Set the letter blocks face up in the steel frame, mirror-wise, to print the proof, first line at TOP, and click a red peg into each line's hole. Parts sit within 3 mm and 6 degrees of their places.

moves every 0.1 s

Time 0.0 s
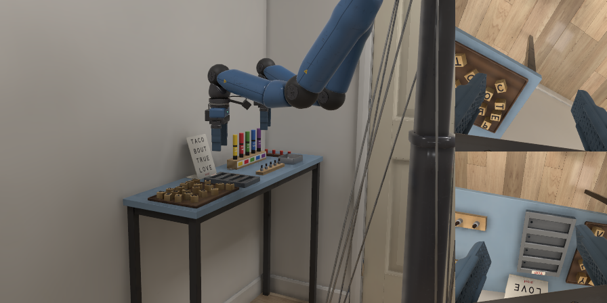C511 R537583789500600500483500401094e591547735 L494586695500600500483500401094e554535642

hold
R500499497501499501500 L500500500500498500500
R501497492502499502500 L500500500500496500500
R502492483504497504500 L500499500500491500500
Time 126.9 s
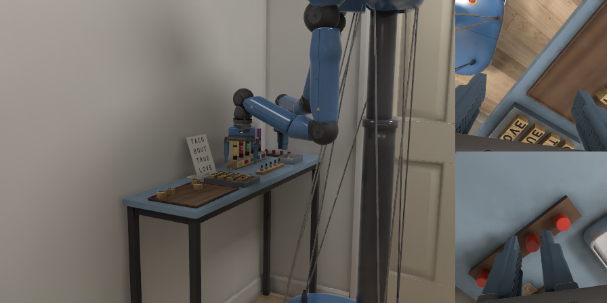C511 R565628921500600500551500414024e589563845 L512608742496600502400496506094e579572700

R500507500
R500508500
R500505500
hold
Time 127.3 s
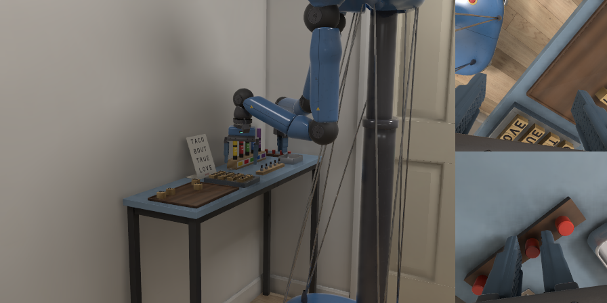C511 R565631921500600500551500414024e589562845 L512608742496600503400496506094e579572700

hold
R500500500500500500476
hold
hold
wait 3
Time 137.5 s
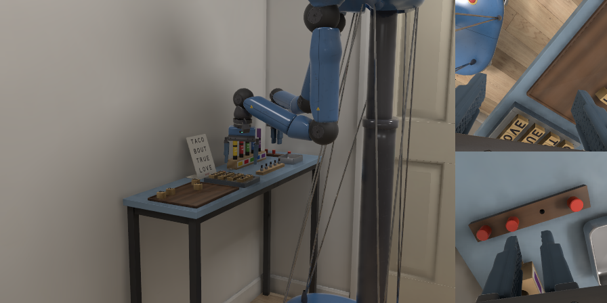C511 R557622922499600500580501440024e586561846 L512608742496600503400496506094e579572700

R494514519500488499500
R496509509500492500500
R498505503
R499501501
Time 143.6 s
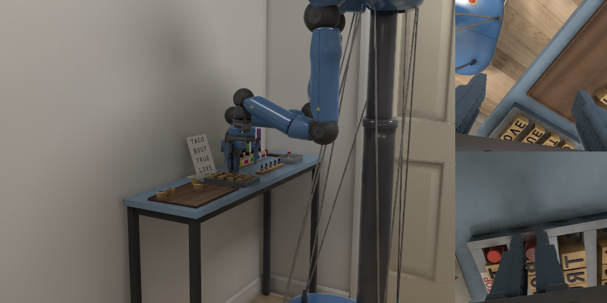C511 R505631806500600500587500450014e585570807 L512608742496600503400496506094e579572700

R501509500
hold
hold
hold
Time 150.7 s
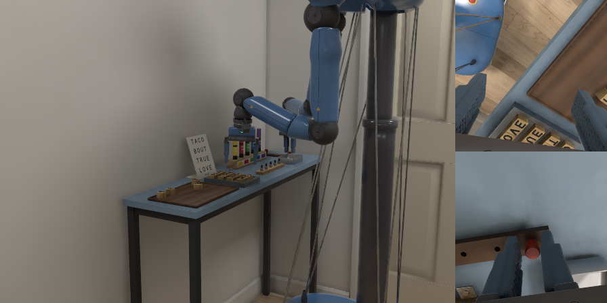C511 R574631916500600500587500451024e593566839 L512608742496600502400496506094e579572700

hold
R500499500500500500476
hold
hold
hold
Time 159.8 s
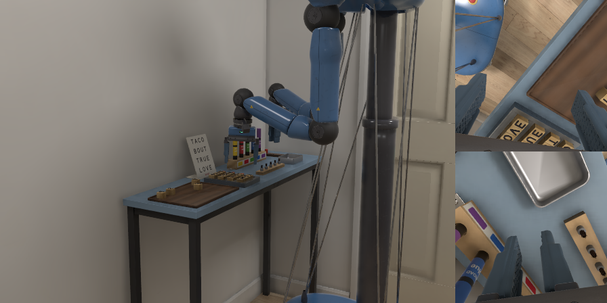C511 R553612885496600504562506422024e595571816 L512608742496600503400496506094e579572700

R512502565501498498500
R503508565500493498500
R495514563500489498500
R488518555499485498500
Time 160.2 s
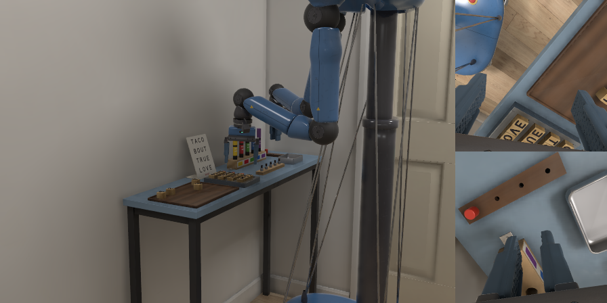C511 R555616913498600503569504428024e587565838 L512608742496600503400496506094e579572700

R484521548499483498500
R484519539499484499500
R485515529499486499500
R489511518500490500500
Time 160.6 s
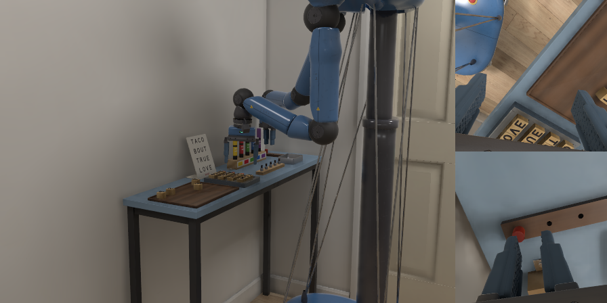C511 R549624930500600500584500446024e579554857 L512608742496600503400496506094e579572700

R493509509500494500500
R497506503500497500500
hold
hold
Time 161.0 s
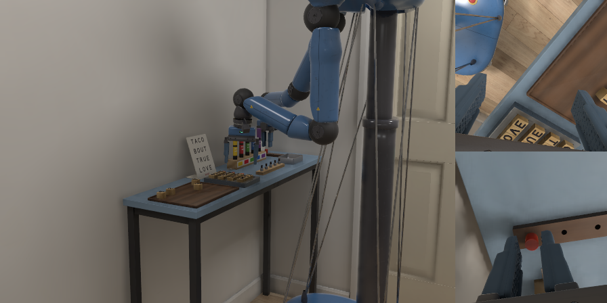C511 R547627932500600500587500451024e577551861 L512608742496600502400496506094e579572700

R499505500
R499509500
R499510500
R500508500
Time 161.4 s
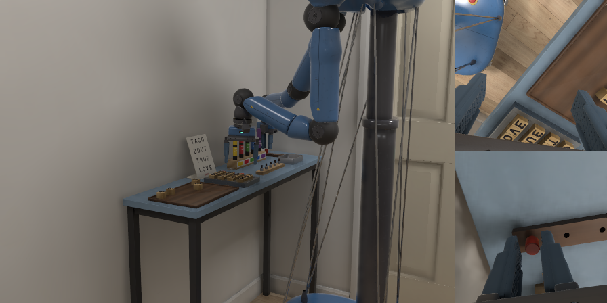C511 R546630932500600500587500451024e577550862 L512608742496600502400496506094e579572700

R500504500
R500501500
hold
R500500500500500500476
hold
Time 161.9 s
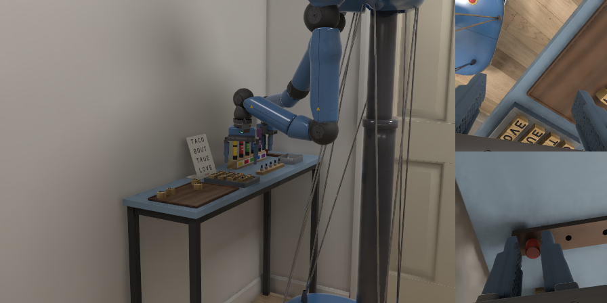C511 R546631932500600500587500451024e577549862 L512608742496600503400496506094e579572700

hold
hold
hold
hold
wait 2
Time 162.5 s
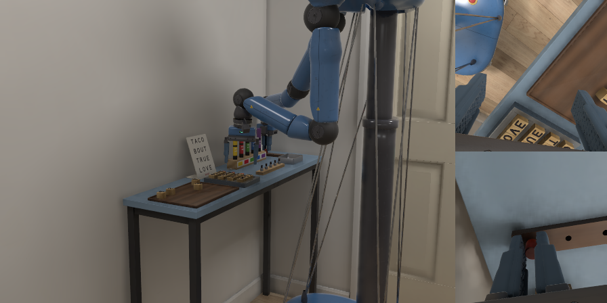C511 R546631932500600500587500451014e577549862 L512608742496600502400496506094e579572700

R500489500
R501479499
R502478497500502500500
R504483494500504500500
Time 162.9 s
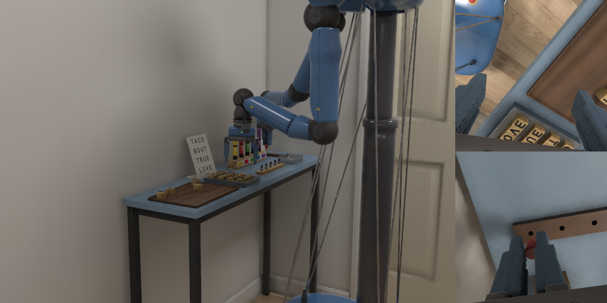C511 R547625932500600500586500450014e578552859 L512608742496600502400496506094e579572700

R508485486501508500500
R513487475501513500500
R516484461500517501500
R517480450500519501500
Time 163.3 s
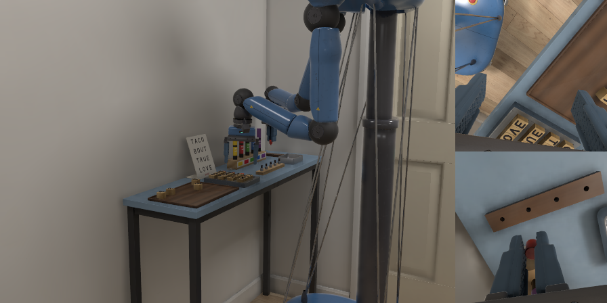C511 R552618921499600502576502435014e584561847 L512608742496600502400496506094e579572700

R514482442500517500500
R508486437499513499500
R500492435498508499500
R493497435497503499500
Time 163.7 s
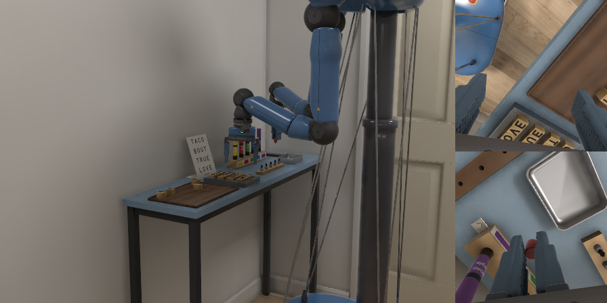C511 R556611895500600502561502421014e591570824 L512608742496600502400496506094e579572700

R487500436497499499500
R484502436497497499500
R482504437497495499500
R480506437498494499500
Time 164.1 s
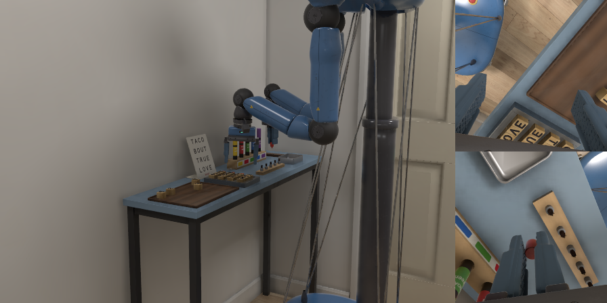C511 R550612867502600499564498424014e599572809 L512608742496600502400496506094e579572700

R479507437499493499500
R478507438499492499500
R477508439499491500500
R477509439500491501500
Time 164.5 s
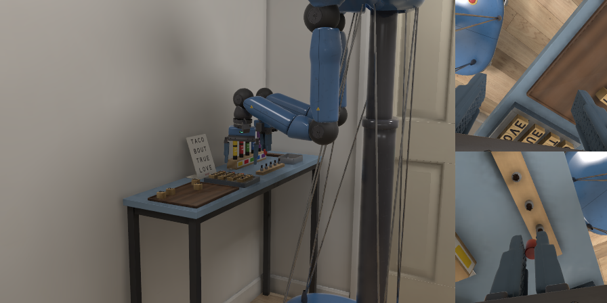C511 R539615837504600499574497433014e607571803 L512608742496600502400496506094e579572700

R477510439500491501500
R477510438500491501500
R476510439500491502500
R476510440499490502500
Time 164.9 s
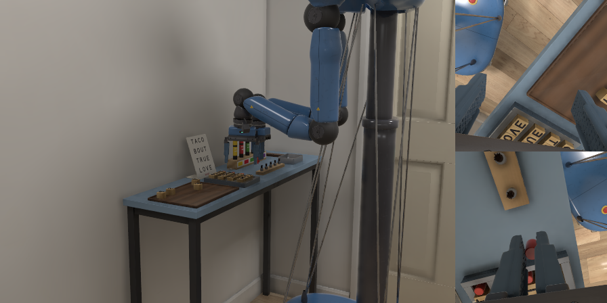C511 R530619811502600501582499443014e608571806 L512608742496600502400496506094e579572700

R480510449499492502500
R485510461499494502500
R491512475499496501500
R495514487
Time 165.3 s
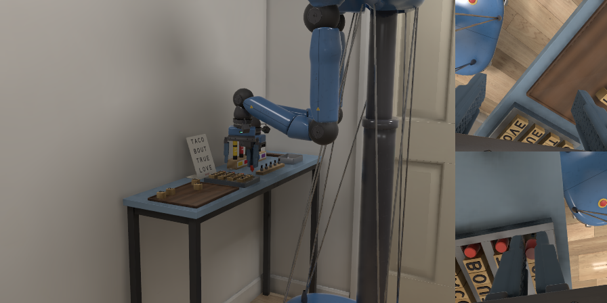C511 R524624796500600501587500450014e603572807 L512608742496600502400496506094e579572700

R498510495
hold
hold
hold
R500505500500499500500
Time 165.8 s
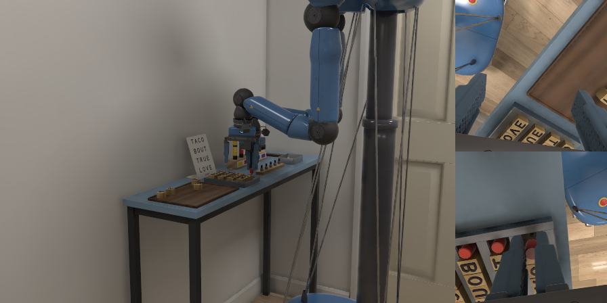C511 R524626795500600500587500450014e603572807 L512608742496600502400496506094e579572700

R499510500
R499510500
R500508500
R500507500
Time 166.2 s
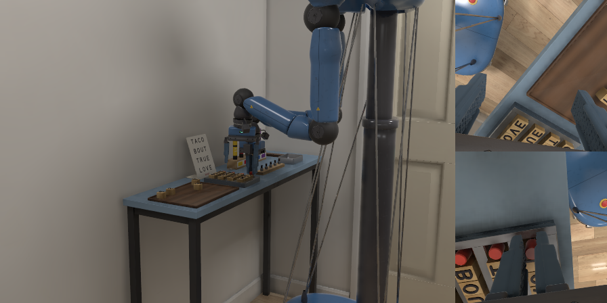C511 R524630795500600500587500451014e603572807 L512608742496600502400496506094e579572700

R500506500
R501507500
R501508500
R501508500
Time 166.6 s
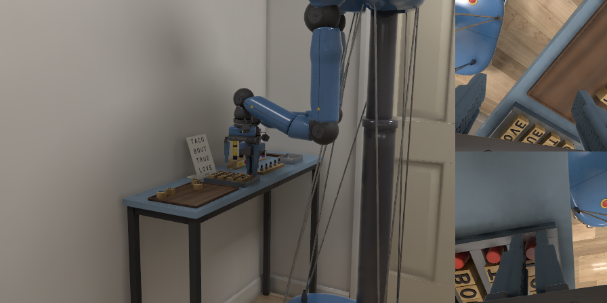C511 R524632795500600500587500451014e603572807 L512608742496600503400496506094e579572700

hold
hold
R500503500
R500500500500500500510
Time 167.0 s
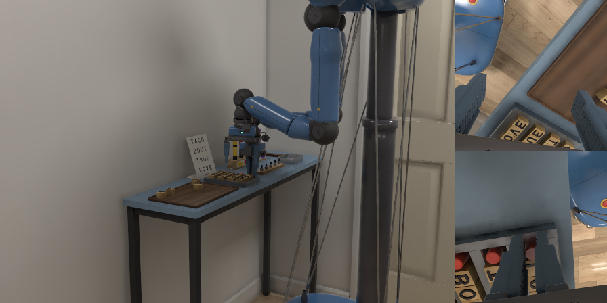C511 R524632795500600500587500451014e603572807 L512608742496600503400496506094e579572700

R500499500500500500508
hold
hold
hold
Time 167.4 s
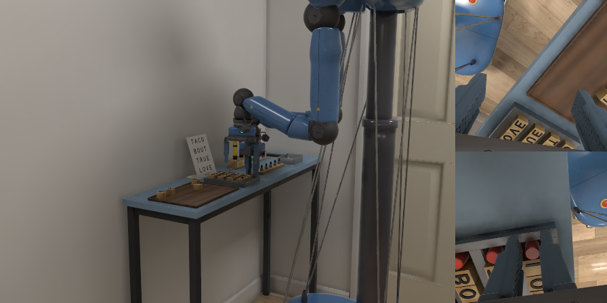C511 R524632795500600500587500451022e603572807 L512608742496600503400496506094e579572700

R500493500
R500488500500500500478
R500491500
hold
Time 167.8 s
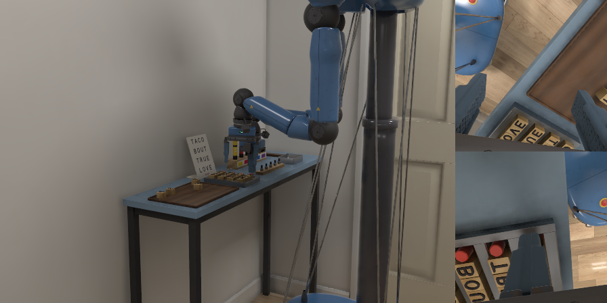C511 R524628795500600500587500451000e603572807 L512608742496600503400496506094e579572700

hold
hold
R501504500
R500507500
R500508500
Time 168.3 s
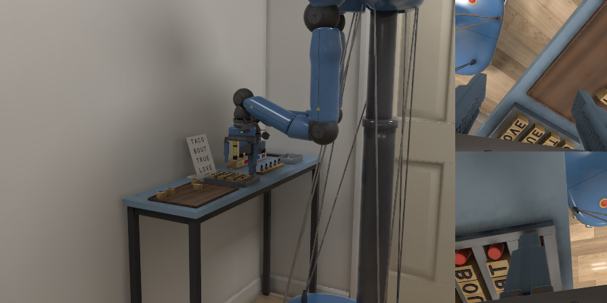C511 R524630795500600500587500451000e603572807 L512608742496600503400496506094e579572700

R500509500
R500512501
R500514501
R500512501
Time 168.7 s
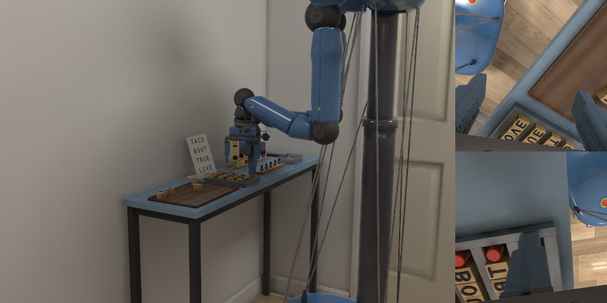C511 R524631795499600500587500451000e603572807 L512608742496600503400495506094e579571700

hold
hold
R500501501
R503489501500500499540
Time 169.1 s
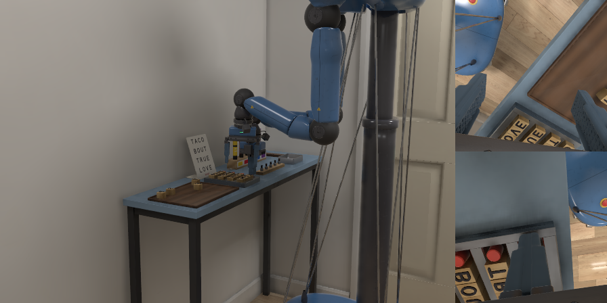C511 R524630795500600500587500451000e603572807 L512608742496600503400496506094e579572700

R516476501500500500540
R530469502500500500540
R535465502500500500540
R532465502500500500540
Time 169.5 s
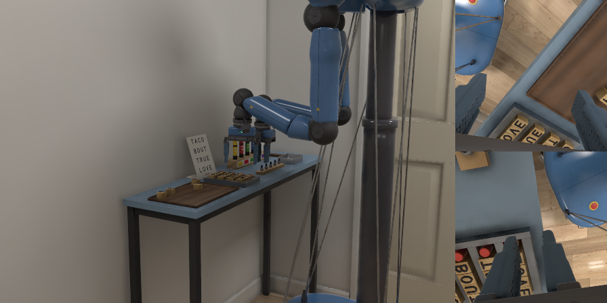C511 R536616796500600499587500451034e612571809 L512608742496600503400496506094e579572700

R519478502501500500540
R505493501500500499540
R499499500500500499539
hold
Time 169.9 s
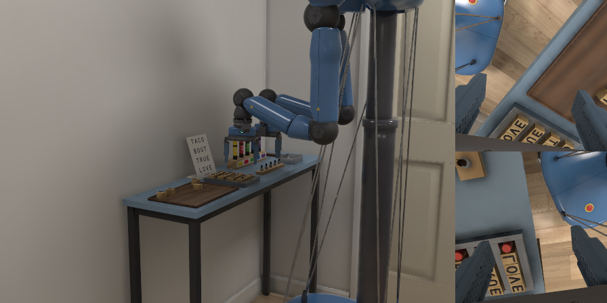C511 R539613797500600500587500451091e616570810 L512608742496600502400496506094e579572700

hold
hold
hold
hold
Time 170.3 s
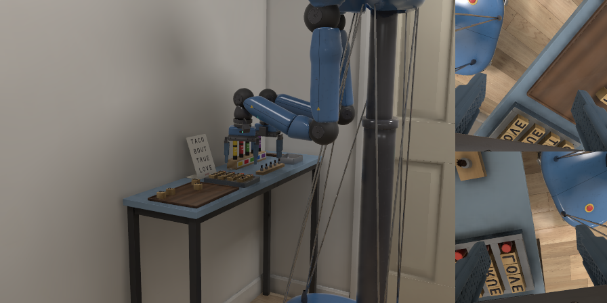C511 R539613796500600500587500451094e616570810 L512608742496600503400496506094e579572700

hold
hold
hold
hold
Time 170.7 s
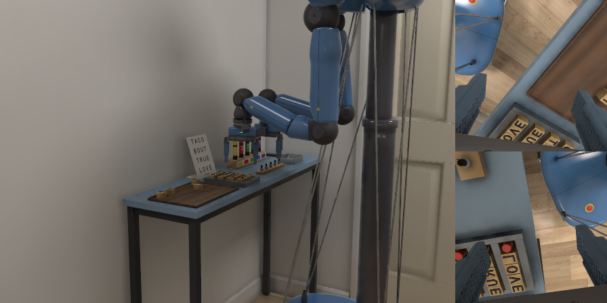C511 R539613796500600500587500451094e616570810 L512608742496600503400496506094e579572700

hold
hold
hold
hold
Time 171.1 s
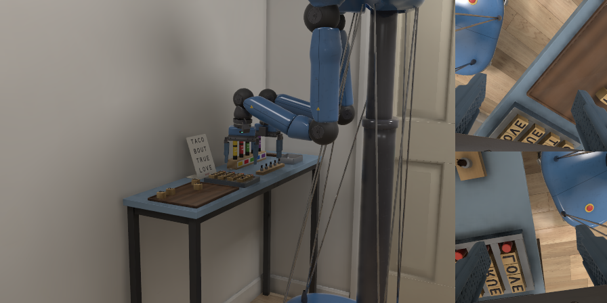C511 R539613796500600500587500451094e616570810 L512608742496600502400496506094e579572700

done
